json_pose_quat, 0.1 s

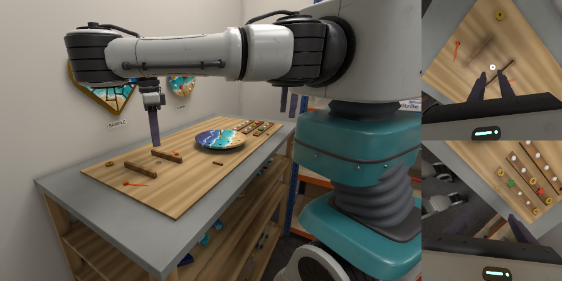R 449 -223 121, 0 1 -100, 89 -45 0, 99. L 466 386 95, 0 0 -100, 99 -15 0, 33. Base. Camera -206 527 334, 83 -44 -35, -47 -88 -2
{"right": {"position": [0.449, -0.223, 0.121], "rotation": [0.002, -0.852, -0.523, -0.003], "gripper": 0.099}, "left": {"position": [0.466, 0.386, 0.095], "rotation": [0.000, 0.760, 0.650, -0.002], "gripper": 0.033}, "base": [0.000, 0.000, 0.000]}

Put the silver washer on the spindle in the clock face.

{"left": {"position": [0.468, 0.386, 0.058], "rotation": [0.001, 0.760, 0.649, -0.003]}}
